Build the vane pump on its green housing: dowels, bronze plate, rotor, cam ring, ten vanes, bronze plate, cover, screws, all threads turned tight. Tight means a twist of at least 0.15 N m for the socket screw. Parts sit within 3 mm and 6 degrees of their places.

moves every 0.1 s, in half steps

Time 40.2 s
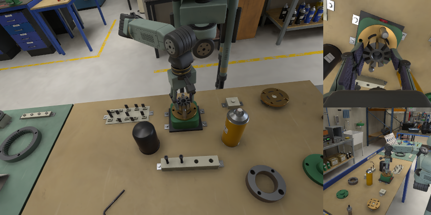C549 R503622356500600500596500530055e454575431

R500508500
R500508500
R500510500
R500510500
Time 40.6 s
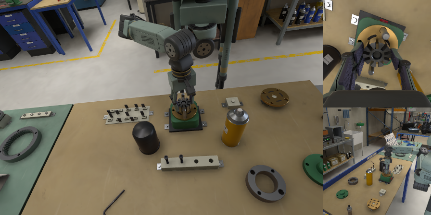C549 R503624356500600500596500530055e454575430

R501510502
R501510502
R500510500
R500510500
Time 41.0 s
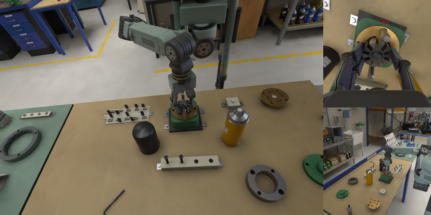C549 R503627356500600500596500530055e453576430

R500508500
R500506500
hold
R500506500500500500500
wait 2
R500504500
R500500500500500500517
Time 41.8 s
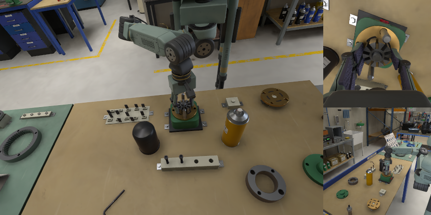C549 R503627356500600500596500530055e453577430

hold
hold
hold
hold
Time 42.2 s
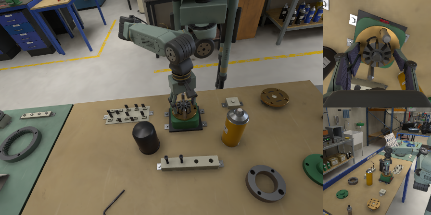C549 R503627356500600500596500530072e453577430

hold
hold
R500490500
R500476500
R500458500
